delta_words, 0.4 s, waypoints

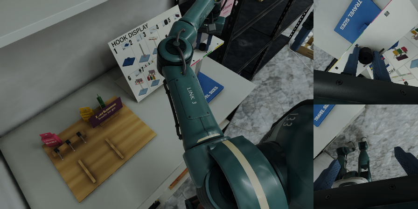R 467 380 500, 0 100 0, 96 0 28, 110. L 174 499 643, -1 100 0, -95 0 32, 26. Base. Camera 756, -2 81 58, 100 2 0

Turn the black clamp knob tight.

R right 0 L right 0 cw 50 close 26 B500500500
